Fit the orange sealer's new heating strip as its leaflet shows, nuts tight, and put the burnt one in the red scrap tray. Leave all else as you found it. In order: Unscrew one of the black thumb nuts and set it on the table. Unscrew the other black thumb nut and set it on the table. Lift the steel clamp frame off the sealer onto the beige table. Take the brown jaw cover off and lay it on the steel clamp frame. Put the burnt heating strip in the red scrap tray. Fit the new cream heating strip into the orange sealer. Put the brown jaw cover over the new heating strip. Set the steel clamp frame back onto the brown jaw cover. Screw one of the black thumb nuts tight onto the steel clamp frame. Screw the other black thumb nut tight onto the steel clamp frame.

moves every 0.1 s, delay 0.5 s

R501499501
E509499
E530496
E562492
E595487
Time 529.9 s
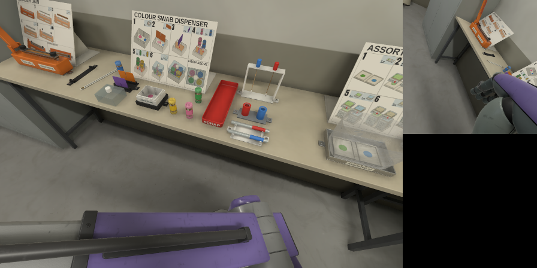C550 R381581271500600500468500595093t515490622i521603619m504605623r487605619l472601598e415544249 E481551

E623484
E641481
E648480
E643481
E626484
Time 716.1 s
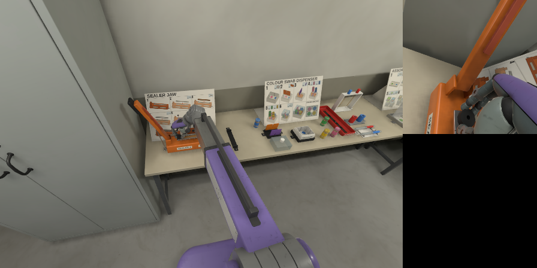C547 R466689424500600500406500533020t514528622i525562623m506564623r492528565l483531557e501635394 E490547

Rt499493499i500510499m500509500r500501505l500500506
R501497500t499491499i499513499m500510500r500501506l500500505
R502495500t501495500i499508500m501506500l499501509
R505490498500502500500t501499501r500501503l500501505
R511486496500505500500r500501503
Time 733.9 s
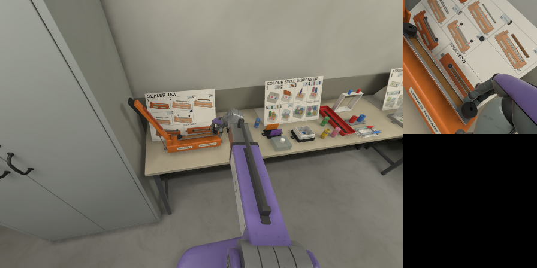C547 R522688430500600499461501592046t515521622i526581623m506582624r491531579l482532570e539634383 E490547

R488499514500449500500i500501500
R487499505500439500500
R490498497501445501500i501504501
R494498496501466501500i501503500
R499498498501487501500
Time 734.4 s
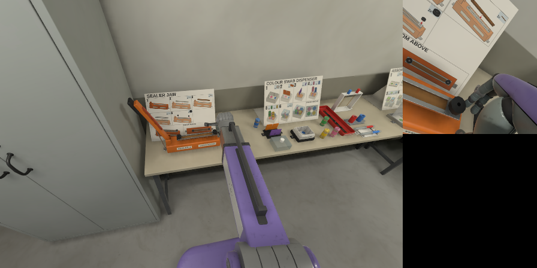C547 R525688432500600499503501600035t515521622i523570623m506570622r491531579l482532570e529634379 E490547

R500499498
hold
hold
hold
hold
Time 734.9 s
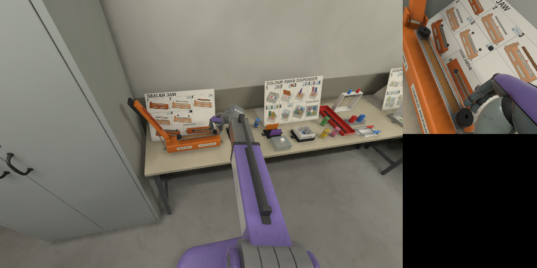C547 R520688434501600500432500574038t515521622i523573623m506574623r491531579l482532570e540634391 E490547

R499500488499476500500
R499500478500456500500
R505499481500461501500
R511499492500486501500
R509499501499520500500
R505500505499546500500m500496499
R504500505500562500500m498492498
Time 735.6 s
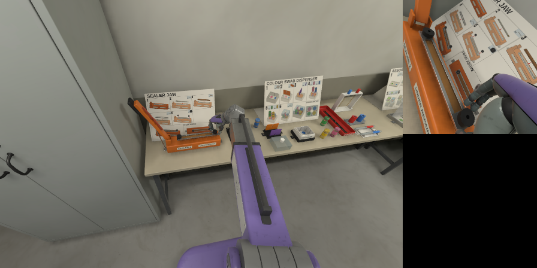C547 R519688432501600500426501567038t515521622i524574623m506574623r491531579l482532570e542634392 E490547

R506500503501565500500m498488498
R508499499501563499500m498485497
R508499495501559499500i498493500m499484497
R509499498501543499500i497488500m499487497
R509498505i497485500m500498500
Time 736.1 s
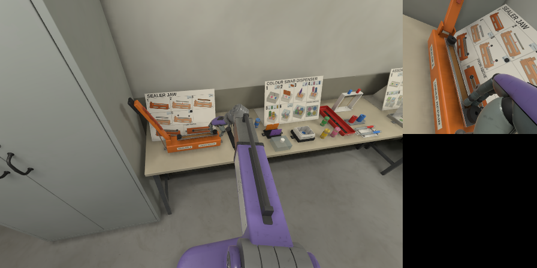C547 R521688429500600499422501562043t515521622i524574623m508583624r491531579l482532570e544634390 E490547

R503499512501491499500i497486499m500505501
R493499516500464500500i499494500m501507502
R485499511500447500500i500502500
R480499501500438500500i501504501
R484499488501436501500i501504500
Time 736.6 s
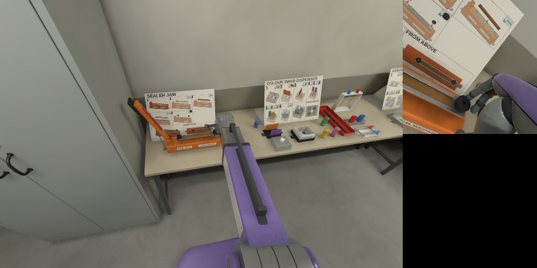C547 R524688429499600499507501600040t515520622i525582623m506568621r491531579l482532570e528634377 E490547

R494498479501435502500
R506498480500448502500
R513498488500470502500
R513499498499503501500
R507500504499535500500
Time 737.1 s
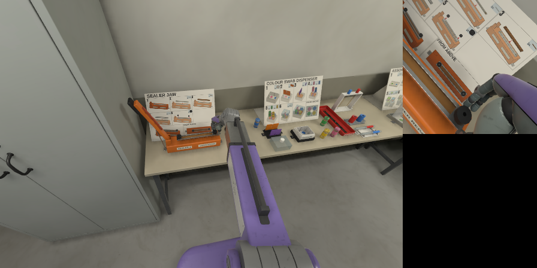C547 R520689434501600499453502588037t515521622i523572623m506574623r491531579l482532570e536634387 E490547

R504500505499556499500m499495499
R505500504500565500500m498490499
R507500500501565500500m497487498
R508500496501562499500m498485498
R508499496501553499500i498490500m499486497
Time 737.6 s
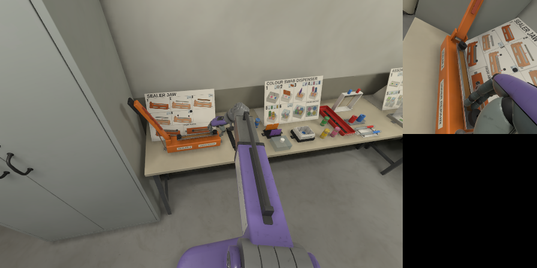C547 R521688428500600500409500542041t515521622i523574623m507578624r491531579l482532570e546635395 E490547

R509499502501532499500i497486500m500491498
R507499509501507499500i498484499m500502500
R498499514500477500500i498488499m501506501
R489499514500455500500i500498500
R482498506500441500500i501503501
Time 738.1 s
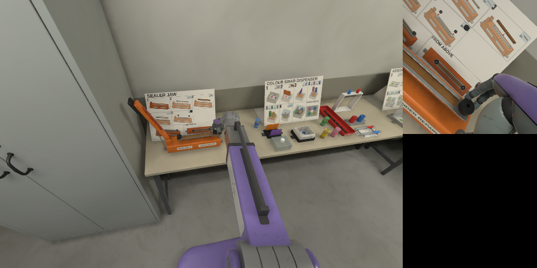C547 R523689429500600499484501599044t515520622i526585623m506575623r491531579l482532570e532634378 E490547

R480498494501436500500i501504501
R489498483501435501500i501503500
R501499478500439502500
R511499484500459502500
R515499493500486501500i500501500
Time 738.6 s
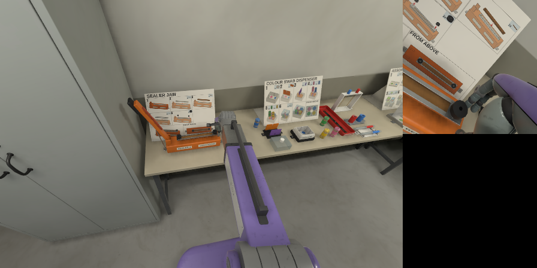C547 R523689434500600499483501598035t515521622i522569623m506573622r491531579l482532570e532635383 E490547

R510500500499520500500
R505500504499546500500
R504500505499561500500m498493499
R506501503500565499500m498489499
R508500498500564499500m498486499
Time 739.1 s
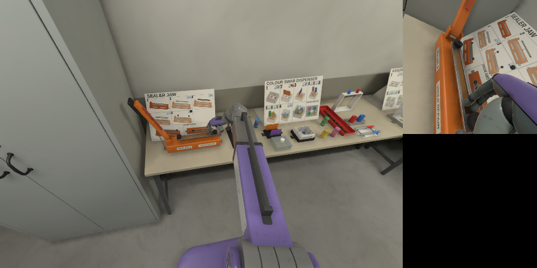C547 R519688428500600501409500541038t515521622i524573623m507574623r491531579l482532570e545635395 E490547

R508499495501560499500i498493500m499485498
R509499498502543499500i497488500m499488498
R509499505i496485499m500497499
R503499511501491499500i497486499m500504501
R493499516500464499500m501506501
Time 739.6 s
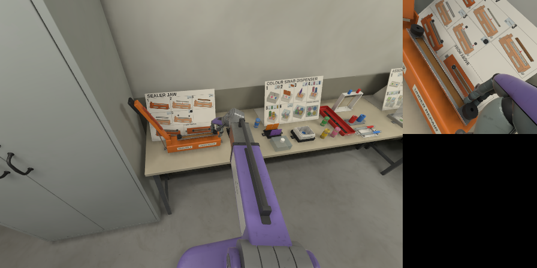C547 R522688430500600498455501589046t515521622i526580623m507583624r491531579l482532570e538634383 E490547

R485499511500446500500i501501500
R480499501500438500500i502503500
R484498488500436501500i502505501
R495498479500435501500
R507498480500448502500i500502500
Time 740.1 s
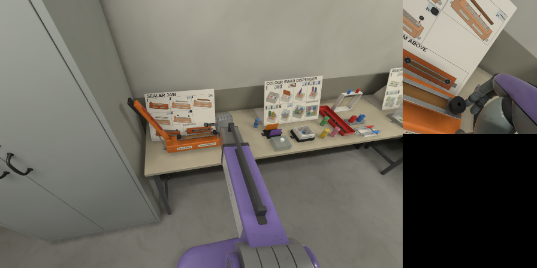C547 R525689432500600500506500600035t515521622i523571623m506569622r491531579l482532570e529635379 E490547

R514499488500471502500
R513500497499503501500
R507500503499534500500
R504500505499556499500
R505501504500565499500m498491498
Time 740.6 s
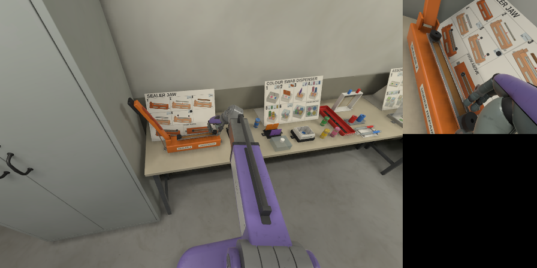C547 R518688431501600500420501560038t515521622i524574623m507574623r491531579l482532570e541635392 E490547

R507500500500565499500m497488498
R508500496501562499500i499496500m498486498
R508499496501553499500i498491500m499486498
R510499501502532499500i497486500m500491498
R508498508501507499500i496484500m500501500
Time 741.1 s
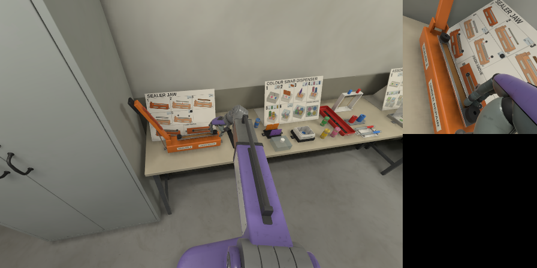C547 R521688429500600499428501570043t515521622i524574623m508583624r491531579l482532570e543635388 E490547

R499499514500477499500i498488499m501505501
R489499515500455500500i499497500
R487499508500441500500i501502500m501504501
R488498498501441501500i501504500
R493498495501459501500i501504500m500501500
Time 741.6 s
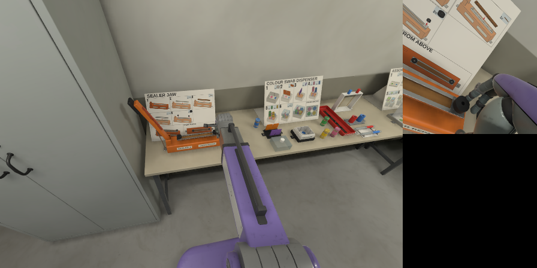C547 R524688430499600499510501600038t515520622i525579623m505568622r491531579l482532570e528634377 E490547

R498499497501481501500
hold
hold
hold
hold
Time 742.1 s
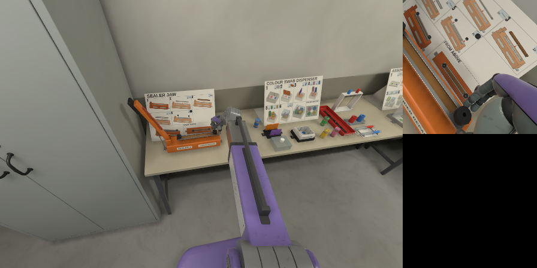C547 R520688434501600499445501584037t515521622i523571623m507574623r491531579l482532570e538635388 E490547

hold
hold
R500500499
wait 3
R501499499500501500500t500505500i500497500m500497500
R501499499500502500500t500506500i500496500m500495500
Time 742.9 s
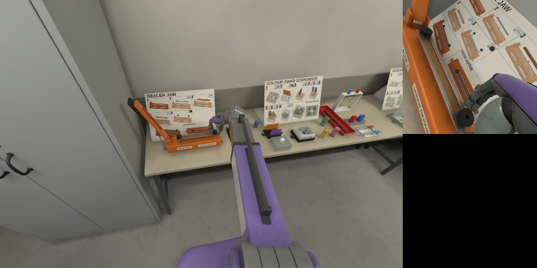C547 R520688434500600500432500573038t515521622i524574623m506574623r491531579l482532570e541635391 E490547

R501499499500502500500t500506500i500495500
R500499499500502500500t500505500i500495500m500495500
R500499499500503500500t500505500i500495500m500495500
R500499499500503500500t500505500i500495500m500495500
R500499499500503501500t500500499m500499500
R500500499500504500500t502511496i499495499m500495498r500500498l500500499
R501500499500507500500t503522491i498490497m499489495r500499496l501500497
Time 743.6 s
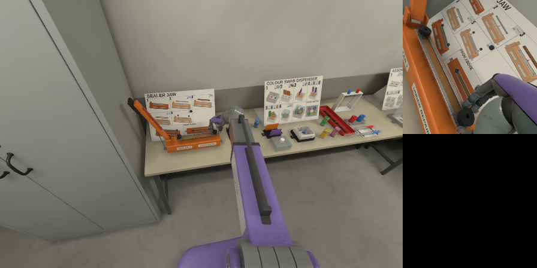C547 R520689434500600500434500575029t515526622i524570623m506570623r491531579l482532570e540635390 E490547

R501499499500510500500t504530487i498486496m499485494l502499496
R501499499500515500500i498486496r500499496l502499496
R501499500500519500500i498486496r500499496l502499496
R501499500501521500500t506528488m500485494r500499496l501499496
R501499500501522500500r500499496l501499496
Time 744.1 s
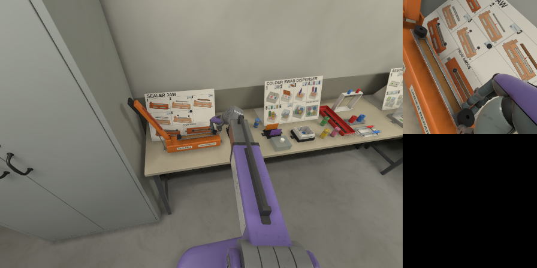C547 R519689434500600500438500578023t514528622i524566623m506567623r491531578l482532570e539635389 E490547

R501499500500522500500t507528488m499485494r500499496l501499496
R501499500500522500500r500499496
R501499500500522499500r500499496l500500498
R501499499500522499500r500499496l500501499
R501499500500522500500
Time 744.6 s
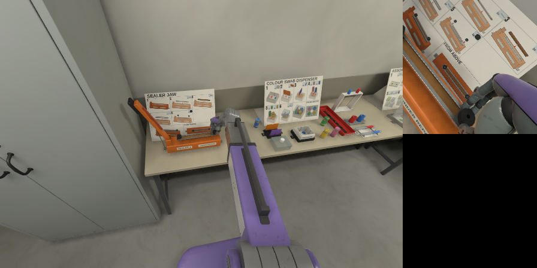C547 R520689434500600500460500592020t513530621i524565623m506566623r492530573l484530564e535635385 E490547

R502499500500522500500t508528487r500500496l500501499
R502499499500517500500
R502499499500512500500
R502499499500509500500
R502499499500508500500t510528487i497486496r500500497l500501500
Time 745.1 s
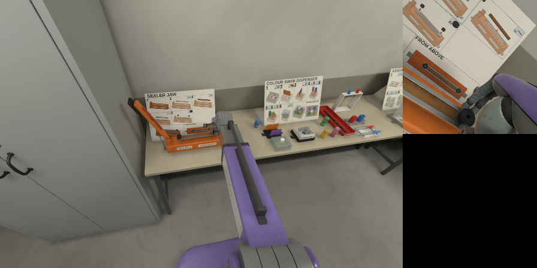C547 R520689434500600500495500600020t512530621i524564623m506566623r492528568l484530559e527635381 E490547

R502499499500508500500
R502499499500508500500
R502499499500508500500
R502499499500508500500
R502499499499508500500t511529487r500501499
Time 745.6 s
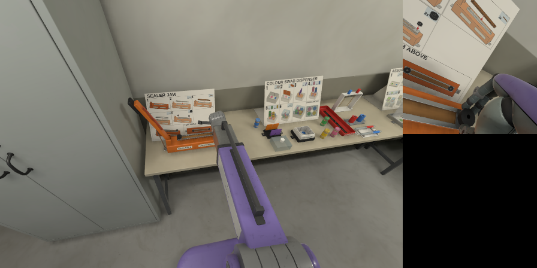C547 R519689434500600500520500598020t512530621i524564623m506566623r492528566l483531557e521635381 E490547

R502499499499508500500
R501499499500498500500
hold
hold
Rt511529487m500484493
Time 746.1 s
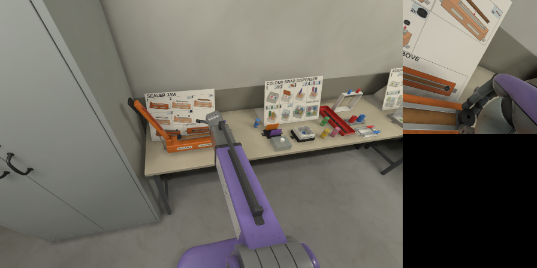C547 R519689434500600501532499595020t512530621i524564623m506566623r492528564l483531557e518635381 E490547

hold
R501499499500498500500t507518494i498491498m500490496
R501499499501491500500t501503499i500498499m499498499r500500499
R501499499501484500500t499500500i500501500m499500500r500499500
R501499500500480500500t500499500m499501500r499500500
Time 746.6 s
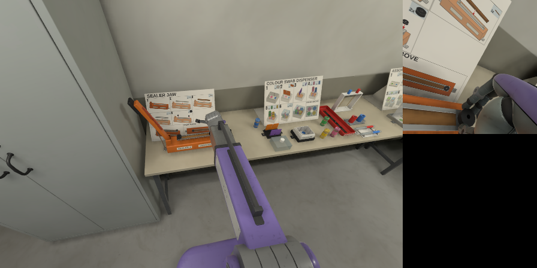C547 R519689434500600500532499595020t513530621i524565623m506566623r492529564l483532557e518635381 E490547

R501499500500481500500r500501500
R501499500500483501500t499499500i500501500m500502500r500501500
R501499499500488501500t499497499i500504500m500504500
R501498499500493501500t500491499i500508500m500507500r500500503l500500502
Rt501488500i500511500m500510500r499500503l500499506
R501497499500500500500t502488500i500513500m500511500r499501510l500500510
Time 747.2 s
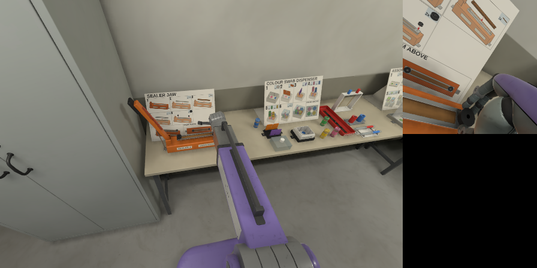C547 R519689434500600501515499599024t513528622i524567623m506567623r492528564l483531557e522635380 E490547

R500492499t501490501i500513500m501512500l500500506
R500480499t501490500i500512500m501511500r499501506
R498469494500499500500t501491501i500509500m500510500r500501503l500501502
R493462482500497500500m500505500r500501503l500501506
R488461470500494500500t500497500i500501500
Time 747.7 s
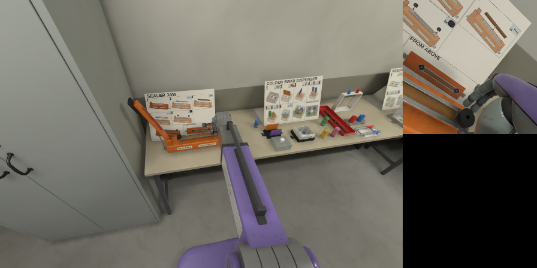C547 R519689434499600501497499600039t513520621i524574623m506574623r492529567l483531559e527635381 E490547

R483463459500492500500
R483469457499492500500
R485477464499493500500
R490484475499495501500
R495492487
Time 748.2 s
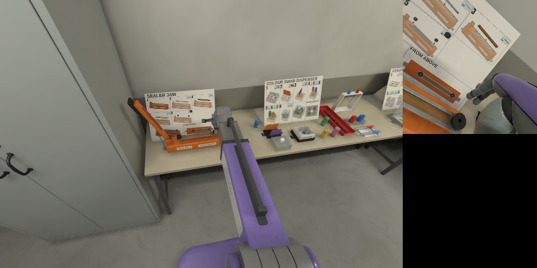C547 R518678431500600501495499600069t515506622i524590623m506590623r492531576l482532567e526626378 E490547

hold
hold
R501500500500500500500
hold
hold
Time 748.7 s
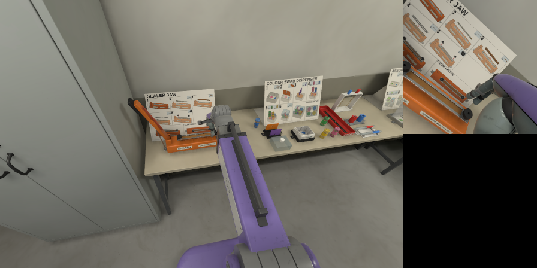C547 R511665414500600500484500599070t515505622i524590623m506590623r492531578l482532570e523615362 E490547

hold
hold
hold
hold
hold
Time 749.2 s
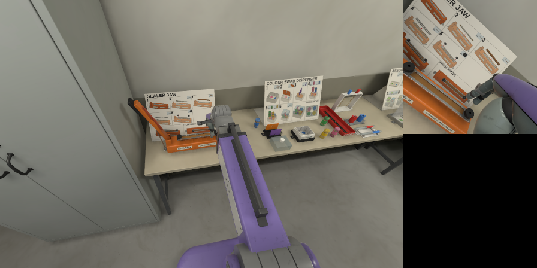C547 R511664413500600500483500599070t515505622i524590623m506590623r492531578l482532570e523615361 E490547

hold
hold
hold
hold
hold
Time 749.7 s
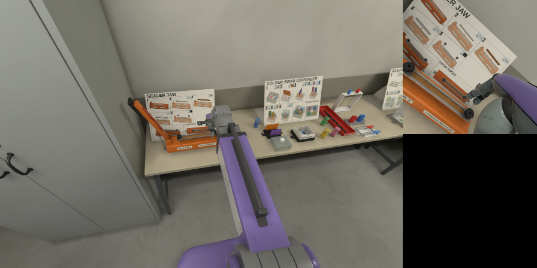C547 R511664413500600500483500599070t515505622i524590623m506590623r492531578l482532570e523615361 E490547

done
